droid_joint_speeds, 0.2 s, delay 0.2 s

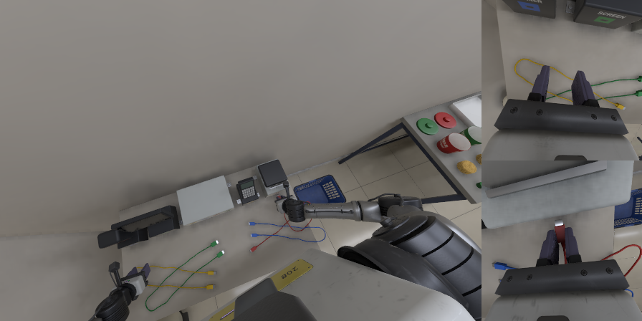R joints -13 47 -55 110 -12 -58 83, 210 -267 58, 39 -7 -92, -17 -99 1, 15. L joints 21 79 -92 111 -12 -28 90, 241 432 130, 41 -9 -91, -21 -98 0, 40. Torso joints 653. Camera 209 -26 926, 32 -17 -93, -47 -88 0

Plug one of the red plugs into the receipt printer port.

[0.04, 0.01, 0.01, 0.00, 0.06, 0.00, -0.03, 1.00, 0.00, 0.00, 0.00, 0.00, 0.00, 0.00, 0.00, 0.57, 0.000]
